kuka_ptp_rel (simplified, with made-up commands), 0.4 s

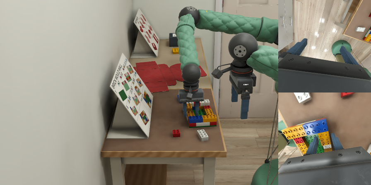R joints 103 11 -106 102 -80 74 -3, 660 172 46, 0 0 -100, 100 2 0, 43. L joints 120 86 -92 111 -78 115 -153, 562 612 311, 0 0 -100, 0 -100 0, 110. Torso joints 487. Camera 870 1673 894, 2 -90 -43, -100 1 -6

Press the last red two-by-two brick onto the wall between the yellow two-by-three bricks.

R: PTP_REL {A1 0.62, A2 -3.19, A3 2.25, A4 -6.02, A5 2.51, A6 2.69, A7 -2.73}
L: PTP_REL {A1 -0.04, A2 0.01, A3 -0.04, A4 -0.08, A5 -0.03, A6 -0.04, A7 -0.09}
